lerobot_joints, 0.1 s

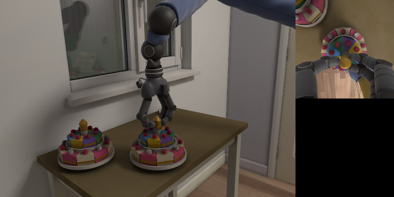R joints 117 15 -119 99 -66 22 -64, 758 2 134, -1 -3 -100, -56 -83 4, 19, tips 0 -23 158, 15 19 160, -15 18 160. Torso joints 592. Base. Camera 595 790 441, 23 -94 -25, -97 -23 -4
{"j1.pos": 116.6, "j2.pos": 14.6, "j3.pos": -119.5, "j4.pos": 99.3, "j5.pos": -66.3, "j6.pos": 22.1, "j7.pos": -63.9, "grip.pos": 13, "thumb_x.pos": 0.0, "thumb_y.pos": -23.2, "thumb_z.pos": 158.3, "index_x.pos": 15.2, "index_y.pos": 18.7, "index_z.pos": 160.0, "middle_x.pos": -15.2, "middle_y.pos": 18.2, "middle_z.pos": 159.9, "t1.pos": 591.9, "forward.pos": 0.0, "left.pos": 0.0, "turn_left.pos": 0.0}

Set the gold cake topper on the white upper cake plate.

{"j1.pos": 116.5, "j2.pos": 14.7, "j3.pos": -119.5, "j4.pos": 99.4, "j5.pos": -66.3, "j6.pos": 21.9, "j7.pos": -63.9, "grip.pos": 3, "thumb_x.pos": 0.0, "thumb_y.pos": -16.2, "thumb_z.pos": 155.3, "index_x.pos": 15.2, "index_y.pos": 12.9, "index_z.pos": 157.2, "middle_x.pos": -15.2, "middle_y.pos": 12.6, "middle_z.pos": 157.7, "t1.pos": 591.9, "forward.pos": 0.0, "left.pos": 0.0, "turn_left.pos": 0.0}
